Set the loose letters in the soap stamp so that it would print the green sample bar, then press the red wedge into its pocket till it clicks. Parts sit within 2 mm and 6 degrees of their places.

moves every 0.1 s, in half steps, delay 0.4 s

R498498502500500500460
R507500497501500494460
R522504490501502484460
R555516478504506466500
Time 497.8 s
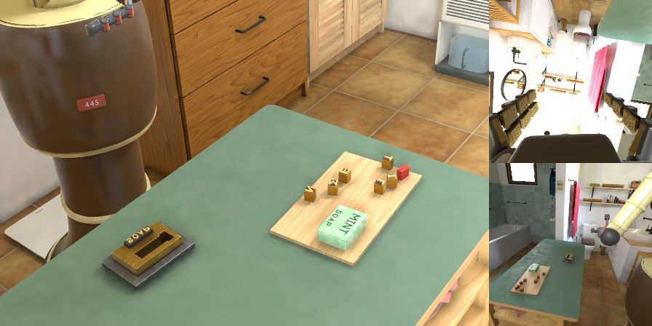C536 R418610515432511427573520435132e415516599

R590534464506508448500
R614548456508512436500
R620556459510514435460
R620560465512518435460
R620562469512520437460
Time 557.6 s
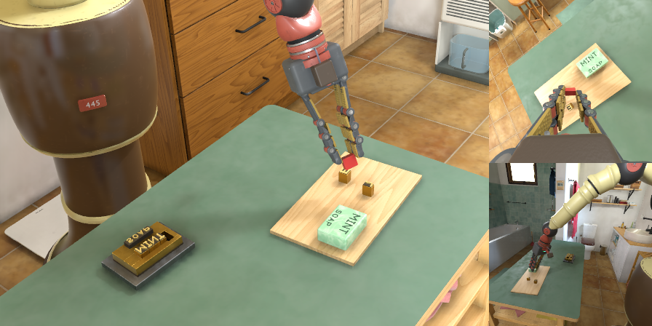C536 R528669490530591473407522471023e446536562

R372498454513550498500
R374498454514550501500
R376498456518550503500
R383504460527546509500
R395512464536542517500
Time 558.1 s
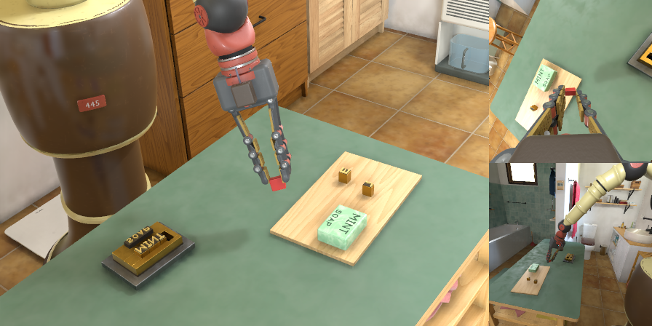C536 R496669478523593472405528514023e433531556

R410518469537536517500
R424520474532532516500
R442518483522522512500
R459512490513514508500
R478506498506508503500
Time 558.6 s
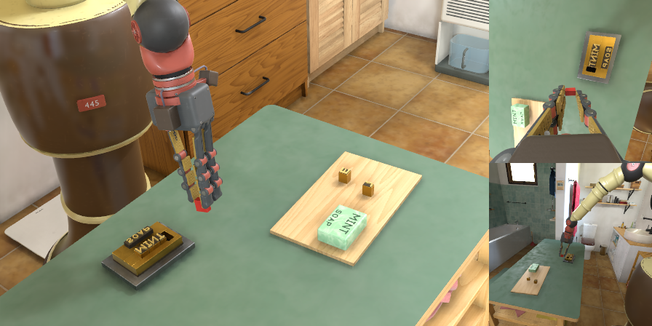C536 R468671467508599486417514554023e425534545

hold
R498496502
hold
hold
hold
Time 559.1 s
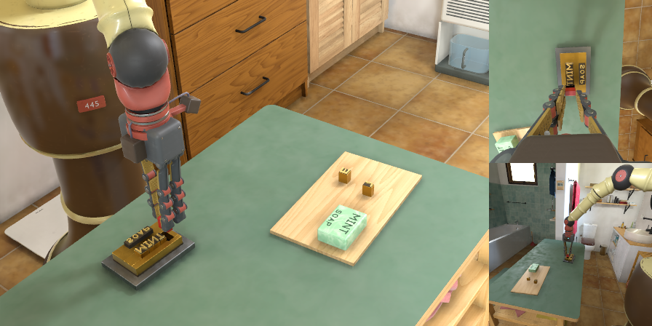C536 R457675464500600500426500567023e423539538

R498502500
R498508498
R498512500
R498512500
R498508502
R498508502
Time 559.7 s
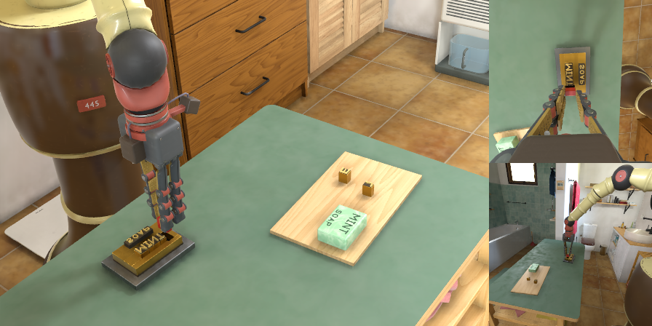C536 R457676463500600500426500567023e424540537

R498508502
R498510502
R498510502
R498510502
R498508502
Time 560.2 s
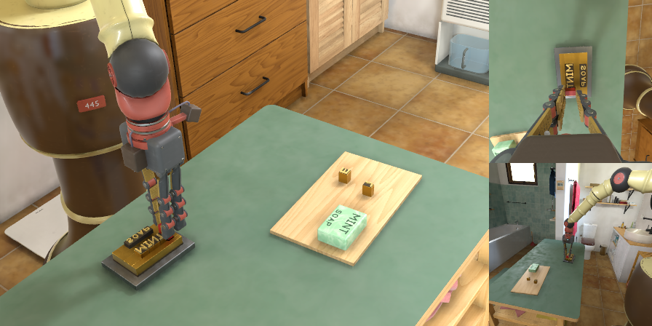C536 R457680463500600500426500567023e424542536

R498506502
R498506502
hold
R498508502
hold
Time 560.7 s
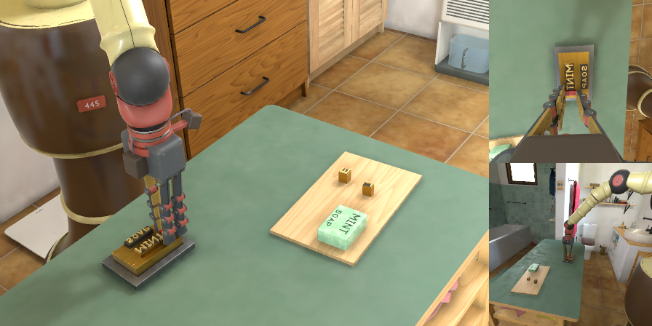C536 R457682463500600500426500567023e424544536

hold
R498504502
R498500502
R498498502
R498496502
hold
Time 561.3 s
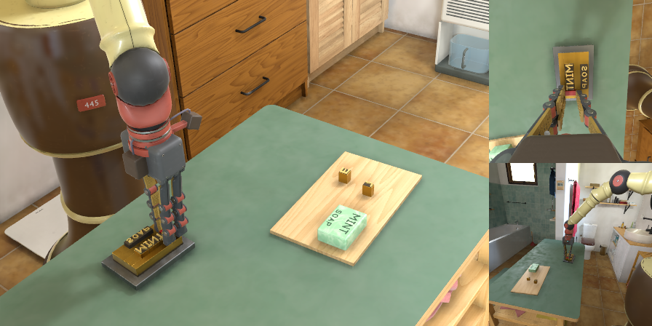C536 R457682463501600500426500567023e424545535

R498498502
R498500502
hold
hold
R498500500500500500515
R498500500500500500509
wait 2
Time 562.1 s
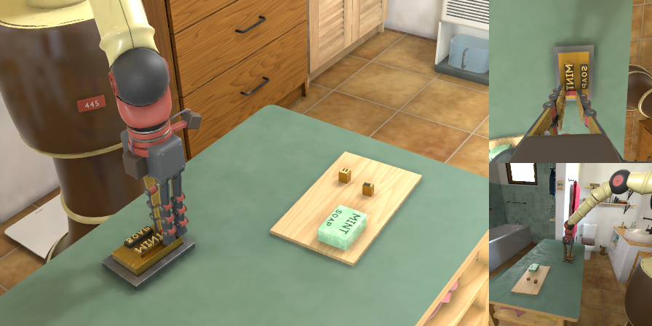C536 R457682463501600500426500567023e424544536

hold
R497498504
R497492504
R497480504
R498470502
R498464502498500500500
R498462502494500499540
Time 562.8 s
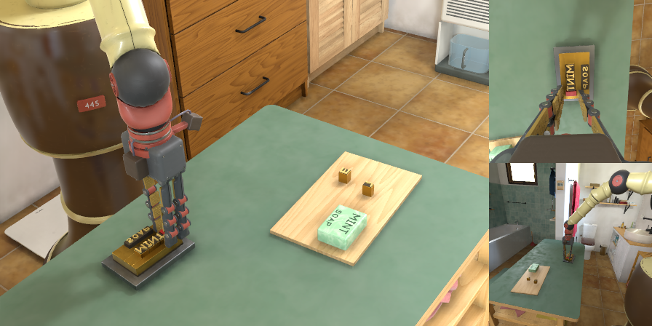C536 R457683463500600500426500567032e424544535

R498450500489500496540
R498442500485500493540
R498438500481500490540
R498440500479500490540
R498438498476500489540
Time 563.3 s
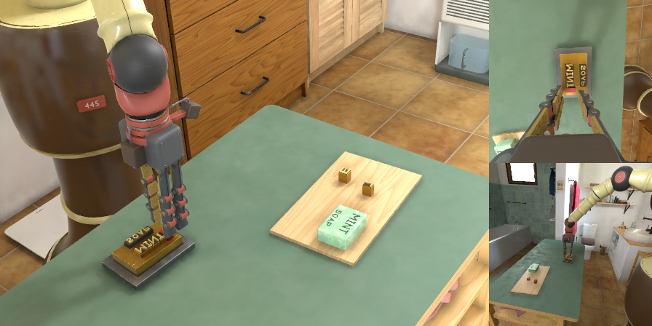C536 R457676463501600497426502567032e423538540

R498440500474500487534
R500438500472500487500
R498444500472500487500
R498448498474500489500
R498462500479500492500
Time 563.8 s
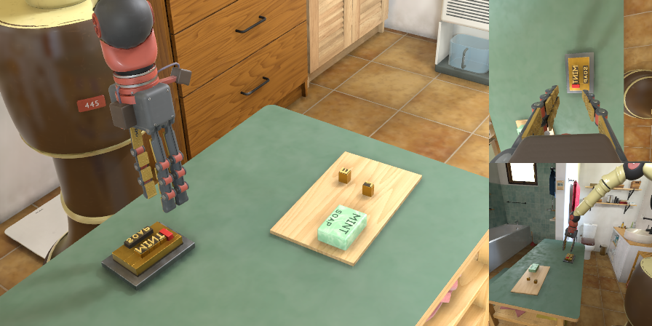C536 R457661463509597479427521565059e417524552

R500472498487500494500
R498486500493500497500
hold
hold
hold
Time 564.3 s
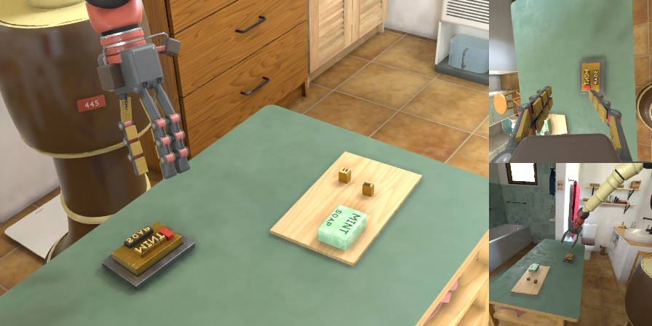C536 R457650462518590460430540559080e413518561

hold
R498496502
hold
hold
R498496502
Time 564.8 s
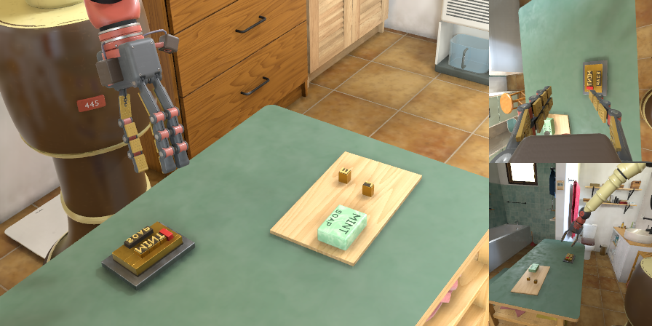C536 R457648462519588457430543558080e412517563

hold
hold
hold
hold
hold
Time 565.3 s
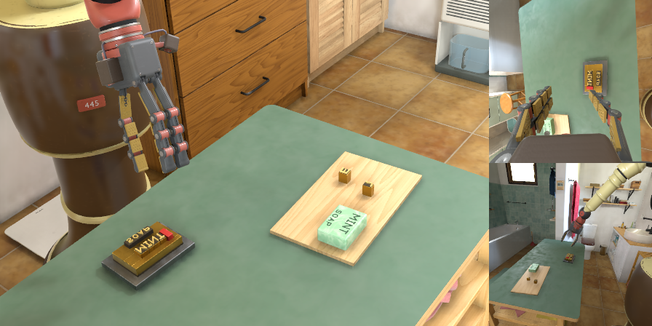C536 R457648462519588457430543558080e412517563

done
